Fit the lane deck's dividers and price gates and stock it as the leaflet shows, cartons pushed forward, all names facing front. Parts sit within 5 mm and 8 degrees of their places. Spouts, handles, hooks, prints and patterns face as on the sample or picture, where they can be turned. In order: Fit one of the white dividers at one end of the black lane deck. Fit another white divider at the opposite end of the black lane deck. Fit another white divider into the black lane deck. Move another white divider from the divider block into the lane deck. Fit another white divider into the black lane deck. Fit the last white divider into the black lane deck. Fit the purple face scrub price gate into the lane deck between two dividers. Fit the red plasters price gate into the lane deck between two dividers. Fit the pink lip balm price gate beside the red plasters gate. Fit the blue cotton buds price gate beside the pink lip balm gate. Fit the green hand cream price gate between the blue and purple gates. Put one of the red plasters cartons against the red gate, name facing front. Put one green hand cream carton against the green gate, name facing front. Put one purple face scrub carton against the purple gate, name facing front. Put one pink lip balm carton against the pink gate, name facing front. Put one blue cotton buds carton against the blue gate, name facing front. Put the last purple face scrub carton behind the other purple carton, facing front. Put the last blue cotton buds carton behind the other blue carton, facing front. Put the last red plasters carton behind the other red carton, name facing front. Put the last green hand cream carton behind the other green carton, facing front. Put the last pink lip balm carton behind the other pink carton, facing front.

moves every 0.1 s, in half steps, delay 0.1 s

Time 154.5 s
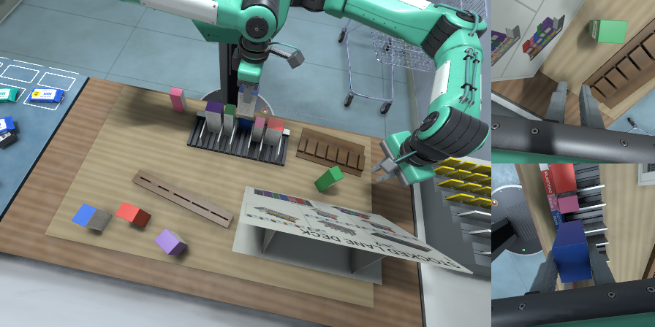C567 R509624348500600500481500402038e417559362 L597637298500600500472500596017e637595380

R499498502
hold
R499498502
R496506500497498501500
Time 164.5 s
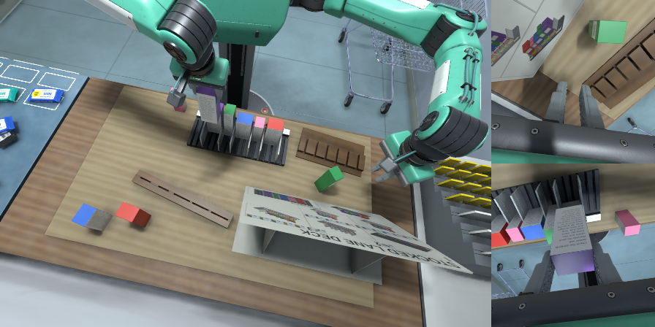C567 R483621341504597525402499518048e399553372 L597637298500600500472500596017e637595380

R496586503
R498598504e506540471
R498590504e507536474
R499572506e506530479
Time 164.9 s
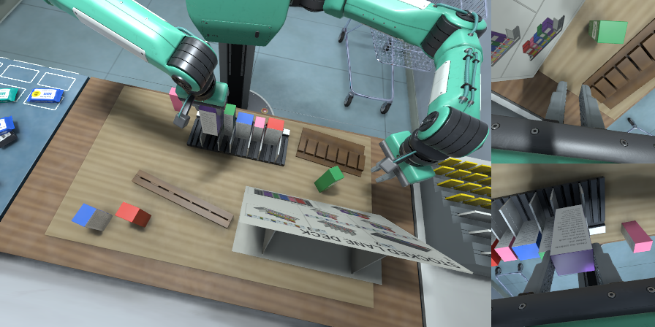C567 R483640341504597526402499518048e400561367 L596637298500600500472500596017e637595380

R498550508e506524485
R499530506e503516490
R498512504e503510495
Re502506496
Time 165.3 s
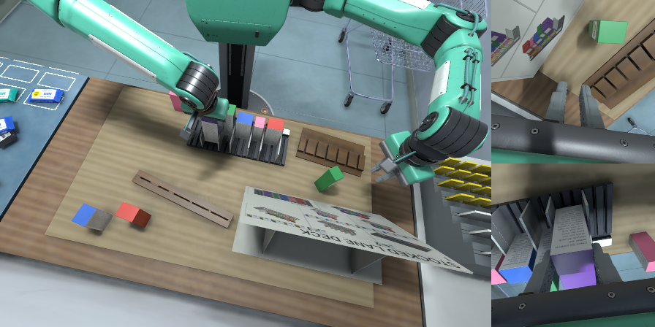C567 R483650342504597525402500518048e401564365 L597637298500600500472500596017e637595380

hold
hold
R496500503500500500515
hold
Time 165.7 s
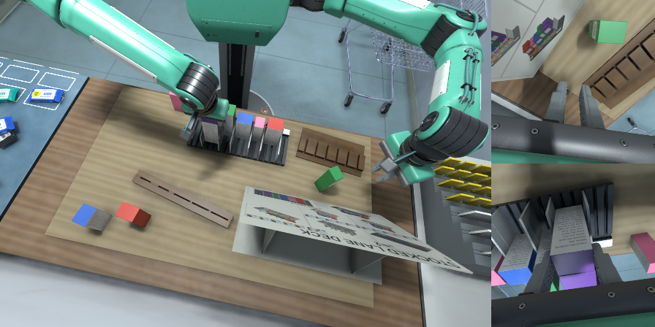C567 R483650342504597525402500518058e400564365 L597637298500600500472500596017e637595380

hold
hold
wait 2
R499484502
R499468502
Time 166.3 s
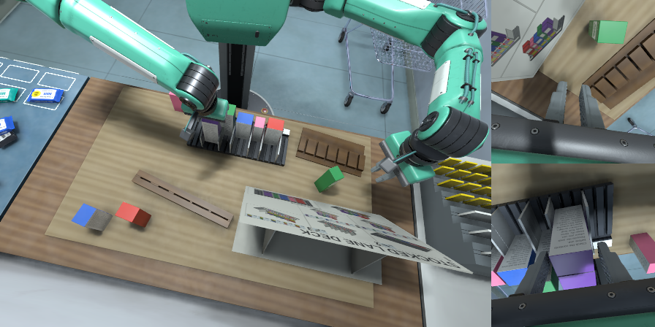C567 R483649342504597525402499518063e400564365 L597637298500600500472500596017e637595380

R497456501
R496452500500498500500
R481468488498490499500
R464488470496482500500
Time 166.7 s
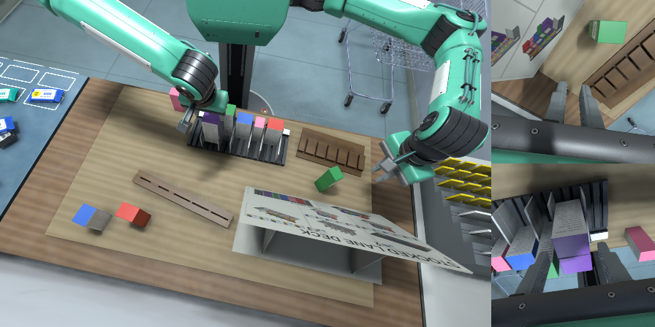C567 R482640341504597525401500515063e399561367 L597637298500600500472500596017e637595380

R437500447496470500500
R414502427493458501500e472522501
R403508417489452499500e471524503
R401510413489450499500
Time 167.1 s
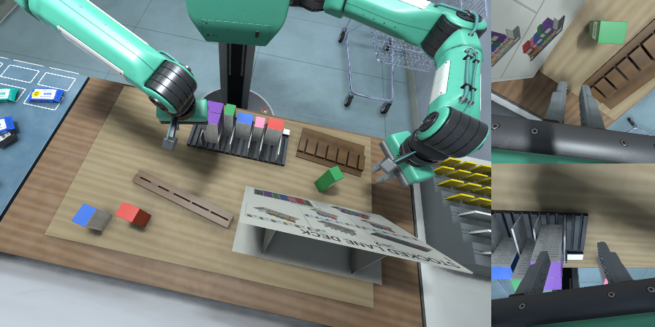C567 R465641326497598520401500486063e392565368 L596637298500600500472500596017e637595380

R401516413489450499500
R399520412490450497500
R399522412490450497500
R402522411489450495500e482536495
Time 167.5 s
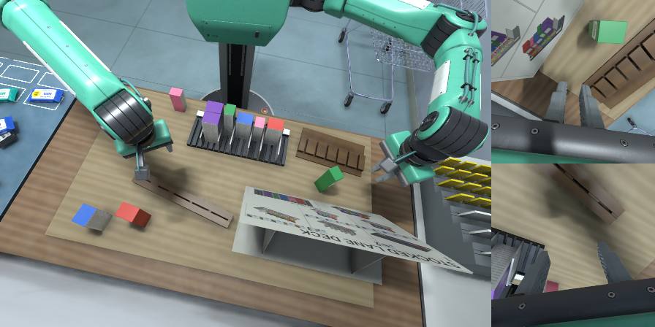C567 R444645306494599512413500451063e385574368 L596637298500600500472500596017e637595380

R402522411489450495500e488536494
R403520412491450495500e494540490
R405516413492450494500e501542485
R405512413492450494500
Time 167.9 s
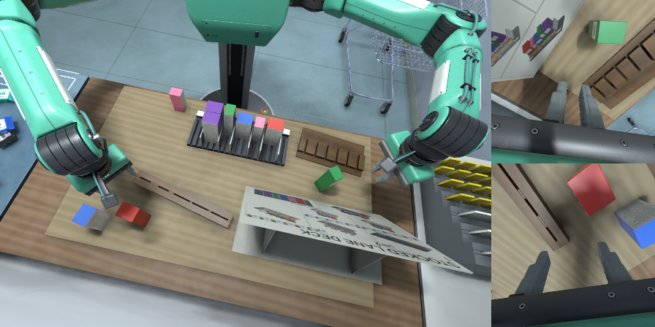C567 R423650286496600504437501422063e383581367 L596637298500600500472500596017e637595380

R415510420492454494500
R430506435494462495500
R454502458496474495500
R478498477496486498500
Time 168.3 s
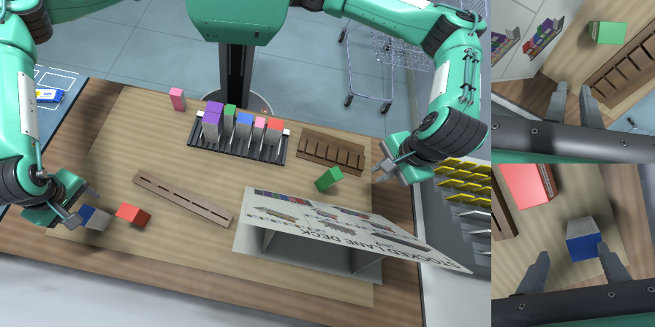C567 R408652272500600500461500408063e386588363 L596637298500600500472500596017e637595380

R492496494
hold
hold
hold
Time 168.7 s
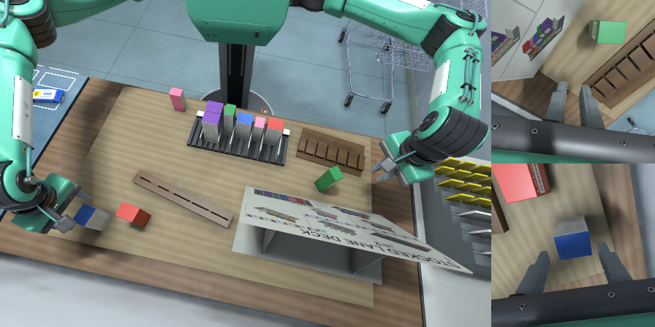C567 R407652271500600500463499407063e386589363 L596637298500600500472500596017e637595380

hold
hold
R502498501
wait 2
R501500503
